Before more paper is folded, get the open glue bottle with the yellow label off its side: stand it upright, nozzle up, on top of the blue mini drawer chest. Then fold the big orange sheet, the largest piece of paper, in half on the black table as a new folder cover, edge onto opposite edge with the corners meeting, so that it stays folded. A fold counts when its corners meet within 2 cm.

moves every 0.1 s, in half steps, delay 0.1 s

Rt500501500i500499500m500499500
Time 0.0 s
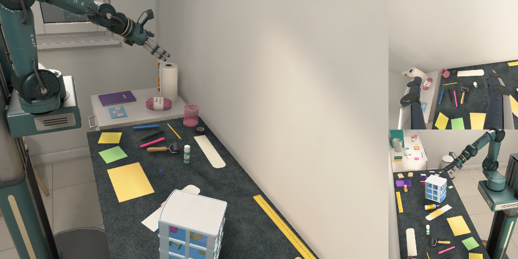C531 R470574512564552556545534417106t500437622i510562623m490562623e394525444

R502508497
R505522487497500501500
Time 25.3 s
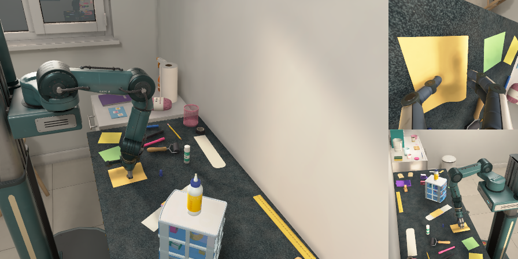C531 R437702499477585547462448577042t500473622i510529623m490529623e458597477

R497506505482500491500t500497501i500499500m500499500
R496508507473500486500
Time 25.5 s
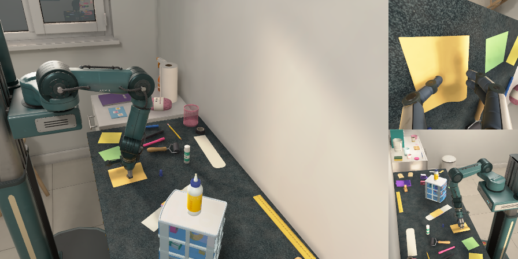C531 R437702500479588543461452579039t500475622i510528623m490528623e457596479

R495508509470500484500t500494501
R496508507468500483500
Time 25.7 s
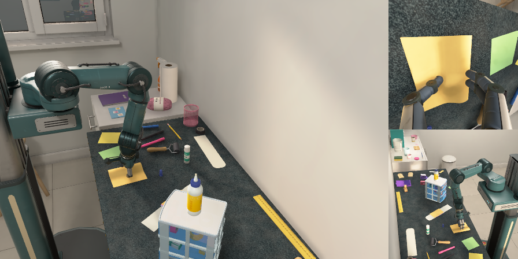C531 R436703500484593533459463583039t500475622i510528623m490528623e454594485

R496508507468500483500t500493501e442488554
R499508506467500485500e438492545
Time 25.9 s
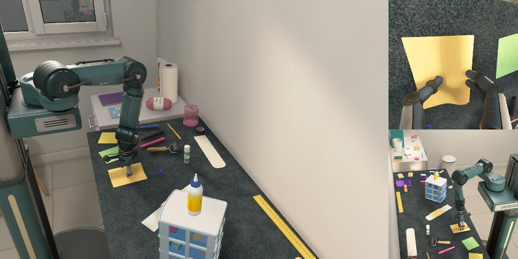C531 R436704501489597522457475587039t500475622i510528623m490528623e449592492

R499508506468500483500t500492501e438498538
R497508505471500485500
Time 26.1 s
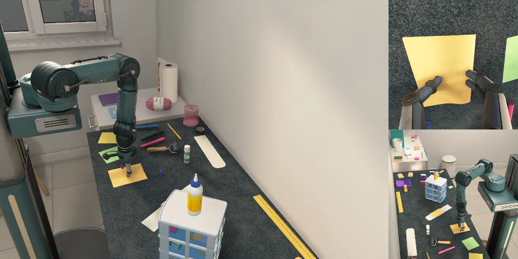C531 R436704502495599510456488589041t500473622i510528623m490528623e442591496

R494506506477500491500t500493501
R495504501484500495500e488506535
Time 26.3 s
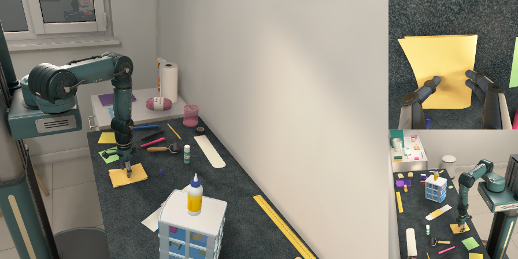C531 R436705502500600501456499590044t500469622i510527623m490528623e436591499

R498504499490500497500
Rt500506499i500498500m500498500
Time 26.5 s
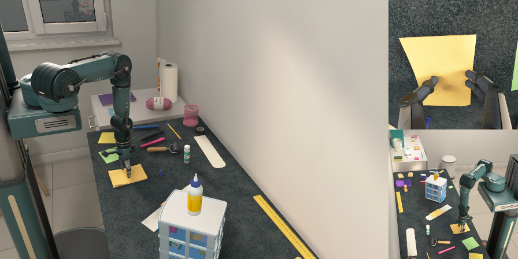C531 R436705502502600496456504590046t500466623i510527623m490527623e434591503

Rt500509499i500496500m500496500
hold
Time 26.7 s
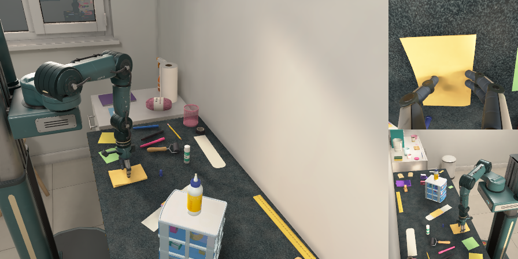C531 R436705503502600496456505590044t500469622i510526622m490527622e434591505

Rt500505499i500496500m500496500
R499498495
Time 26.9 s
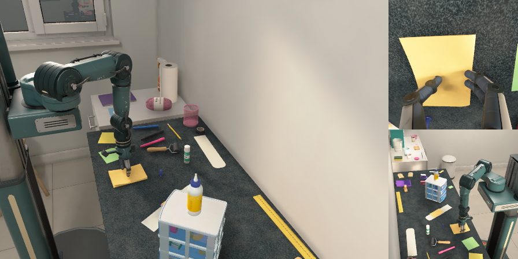C531 R435705503502600496456505590038t500474622i510526622m490526622e434591504

R499492495498500499500t500501500
R498482499490500494500i500499500m500499500
